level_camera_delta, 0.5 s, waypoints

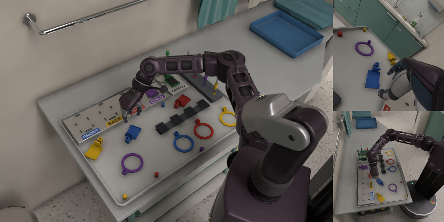R -66 856 704, 3 100 -3, -74 0 -67, 27, tips 12 12 104, 13 67 105, 5 37 62, -9 34 55, -18 32 49. Base. Camera 1684, 5 76 65, 100 -7 0

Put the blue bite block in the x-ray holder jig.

R489509442503447504499t500500500i500501500m500500500r500500499l500500500 B500500500
